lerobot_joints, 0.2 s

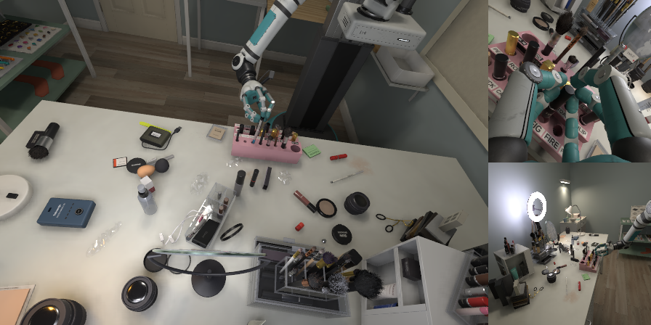R joints 62 76 71 87 76 -36, 570 -441 115, 90 37 -23, 28 -90 -34, 19, tips 0 -19 143, 15 -5 142, 9 12 142, -8 17 143, -18 -9 143. Torso joints 720. Base. Camera 1195 -550 661, -60 8 -80, -6 99 14
{"j1.pos": 62.0, "j2.pos": 76.3, "j3.pos": 70.9, "j4.pos": 87.3, "j5.pos": 75.9, "j6.pos": -35.7, "grip.pos": 12, "thumb_x.pos": 0.0, "thumb_y.pos": -18.8, "thumb_z.pos": 143.3, "index_x.pos": 15.1, "index_y.pos": -5.0, "index_z.pos": 141.7, "middle_x.pos": 9.1, "middle_y.pos": 12.4, "middle_z.pos": 141.8, "ring_x.pos": -7.6, "ring_y.pos": 17.0, "ring_z.pos": 142.8, "little_x.pos": -17.6, "little_y.pos": -9.4, "little_z.pos": 143.4, "t1.pos": 719.9, "forward.pos": 0.0, "left.pos": 0.0, "turn_left.pos": 0.0}

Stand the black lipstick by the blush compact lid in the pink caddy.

{"j1.pos": 61.7, "j2.pos": 76.3, "j3.pos": 70.6, "j4.pos": 85.6, "j5.pos": 73.1, "j6.pos": -34.8, "grip.pos": 10, "thumb_x.pos": 0.0, "thumb_y.pos": -18.7, "thumb_z.pos": 143.3, "index_x.pos": 14.6, "index_y.pos": -4.8, "index_z.pos": 141.1, "middle_x.pos": 8.8, "middle_y.pos": 12.1, "middle_z.pos": 141.5, "ring_x.pos": -8.2, "ring_y.pos": 11.3, "ring_z.pos": 140.8, "little_x.pos": -14.0, "little_y.pos": -4.4, "little_z.pos": 140.7, "t1.pos": 719.9, "forward.pos": 0.1, "left.pos": -0.2, "turn_left.pos": 0.0}
